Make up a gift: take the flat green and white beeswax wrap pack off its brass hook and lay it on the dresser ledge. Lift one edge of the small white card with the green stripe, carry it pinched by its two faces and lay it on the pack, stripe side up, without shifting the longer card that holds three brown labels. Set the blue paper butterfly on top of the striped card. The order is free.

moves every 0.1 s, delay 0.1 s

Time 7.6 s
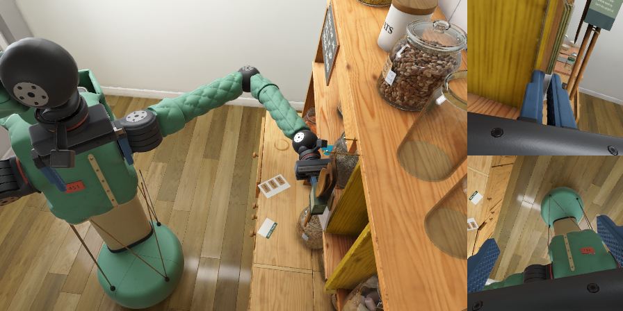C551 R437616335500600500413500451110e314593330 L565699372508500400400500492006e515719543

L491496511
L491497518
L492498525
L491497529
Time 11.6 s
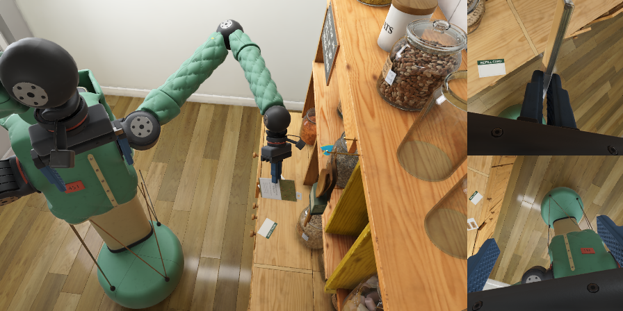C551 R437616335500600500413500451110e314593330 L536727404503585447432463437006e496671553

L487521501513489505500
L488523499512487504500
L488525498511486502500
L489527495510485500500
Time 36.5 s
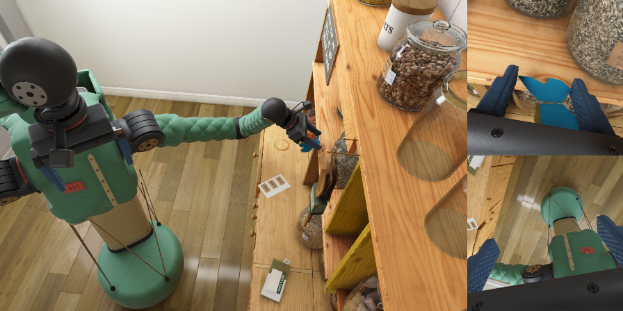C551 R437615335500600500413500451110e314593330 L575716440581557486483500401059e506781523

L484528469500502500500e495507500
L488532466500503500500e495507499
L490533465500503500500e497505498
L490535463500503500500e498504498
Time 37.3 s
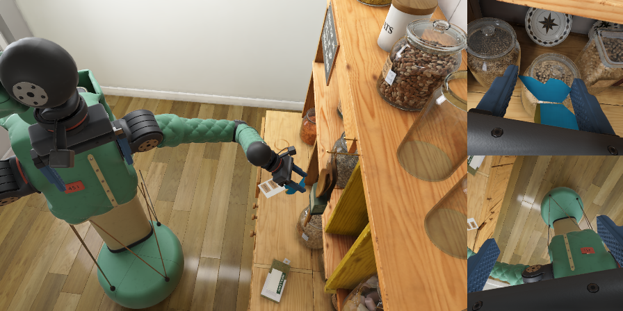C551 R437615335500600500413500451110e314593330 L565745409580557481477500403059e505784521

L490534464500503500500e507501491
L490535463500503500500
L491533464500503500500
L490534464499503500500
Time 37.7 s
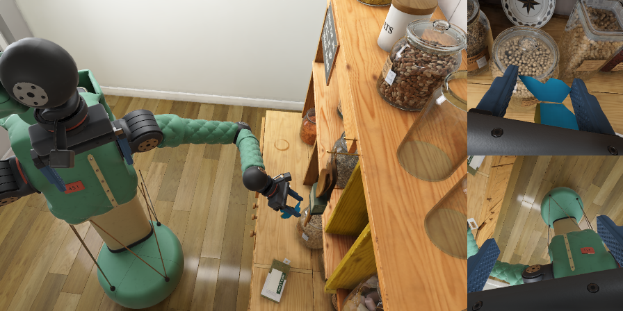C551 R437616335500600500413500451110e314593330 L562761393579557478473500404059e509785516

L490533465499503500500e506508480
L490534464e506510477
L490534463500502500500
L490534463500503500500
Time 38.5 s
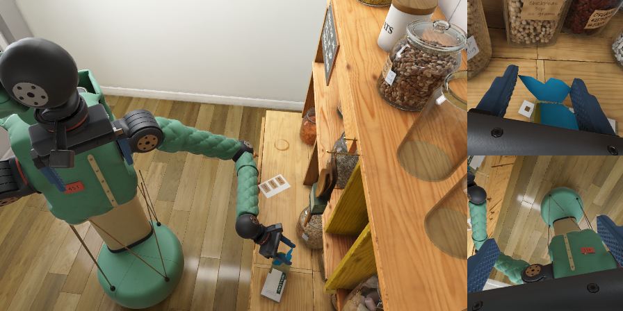C551 R437616335500600500413500451110e314593330 L554794360578557473467501406059e508800494

L492528473499502500500e492517477
L494523481
L496518489
L497513496500501500500
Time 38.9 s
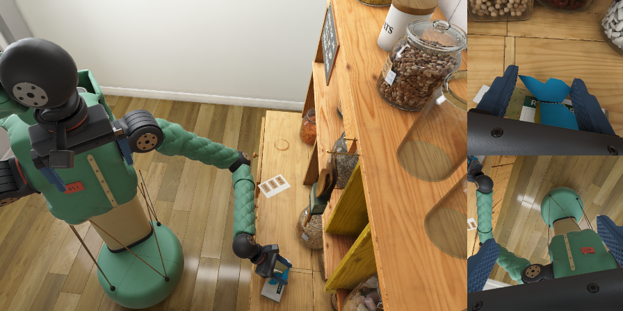C551 R437616335500600500413500451110e314593330 L552806349577557471465500406059e505806487

L498510499
L499505500
L499503501
hold
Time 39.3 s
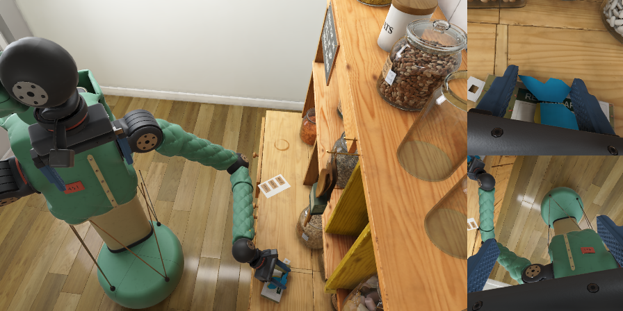C551 R437615335500600500413500451110e314593330 L552810349577557471464500407059e503807487

hold
hold
hold
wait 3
L500497501500500500526
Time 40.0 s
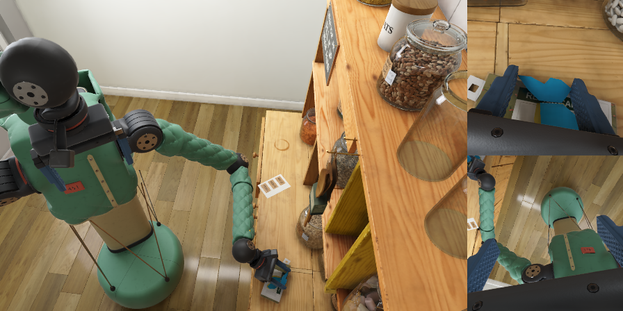C551 R437616335500600500413500451110e314593330 L552811349577557471464500407059e503807488

hold
L499498500
hold
L498497501
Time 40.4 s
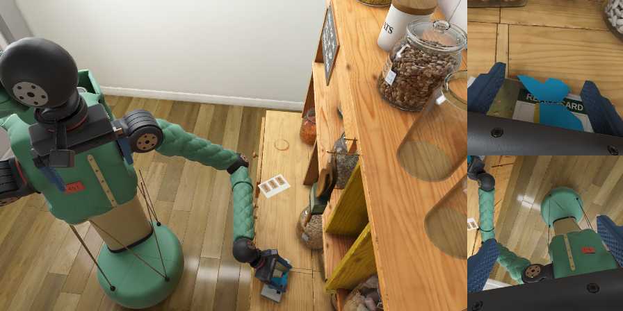C551 R437616335500600500413500451110e314593330 L552810349577557471464500407085e503807488

L497495501
L495492502
L492489503
L486485505
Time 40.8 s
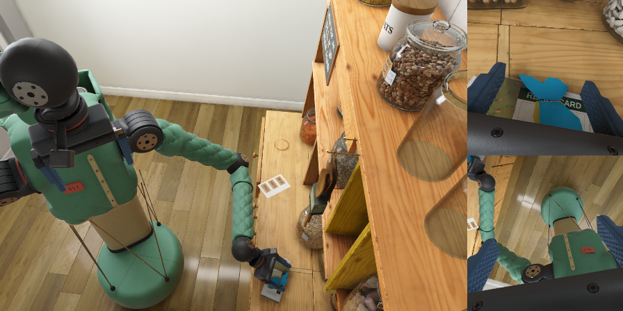C551 R437616335500600500413500451110e314593330 L550808350577557471464500407085e503807488

L480482507e502498499
L472479509e502499500
L466478511e499502500
L461478513e496504500
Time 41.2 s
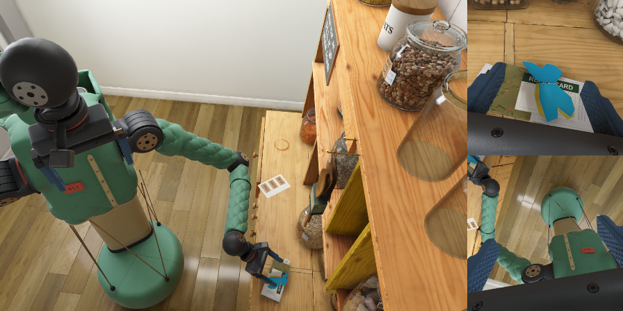C551 R437616335500600500413500451110e314593331 L539800353577557470464500407085e504806489

L460479514e495504498
L461480513e496505497
L466482511e497505495
L475486508e497504495
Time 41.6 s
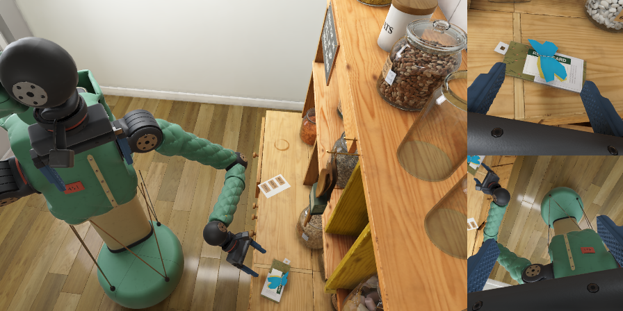C551 R437616335500600500413500451110e315593330 L523791359577557470464500407085e502808489

L482491506e498503495
L490495503
L495496502
hold
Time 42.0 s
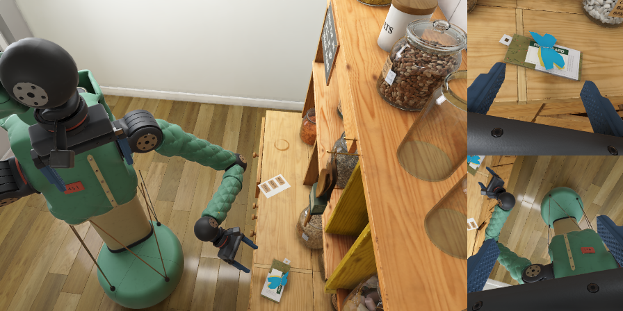C551 R437616335500600500413500451110e315593330 L518789360577557471464500407085e501809488

hold
L499499500
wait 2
L499499499
hold
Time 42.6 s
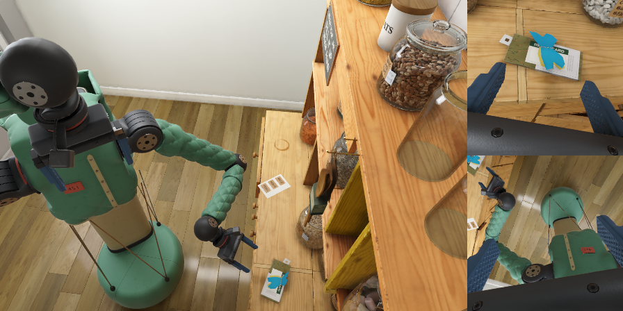C551 R437616335500600500413500451110e315593330 L518789360577557471464500407085e501809488

hold
L498498501
hold
hold
hold
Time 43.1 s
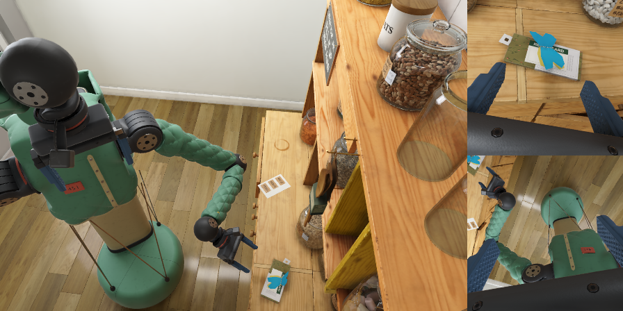C551 R437616335500600500413500451110e315593331 L518789360577557471464500407085e501809488

hold
hold
hold
hold
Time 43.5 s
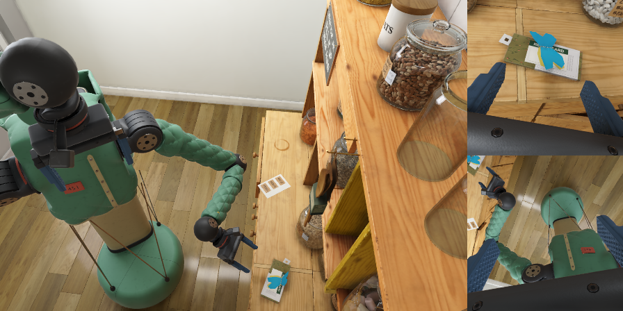C551 R437616335500600500413500451110e315593331 L518789360577557471464500407085e501809488

hold
hold
hold
hold
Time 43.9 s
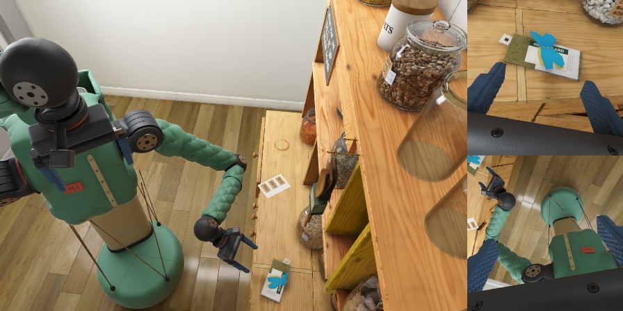C551 R437616335500600500413500451110e315593331 L518789360577557471464500407085e501809488

done
